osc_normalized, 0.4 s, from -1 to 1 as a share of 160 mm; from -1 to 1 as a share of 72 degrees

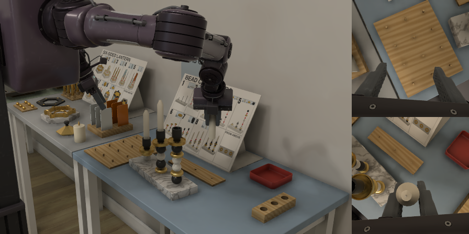R 467 -283 258, 35 33 -88, 69 -73 0, 20. L 392 246 198, 38 -23 -90, -51 -86 0, 70. Base. Camera -393 -1138 709, 60 72 -34, 77 -64 0

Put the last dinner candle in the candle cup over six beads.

[-0.282, 0.403, 0.204, 0.001, -0.001, 0.163, 0.74, 0.000, 0.000, 0.000, 0.000, 0.000, 0.000, -0.27, 0.000, 0.000, 0.000]
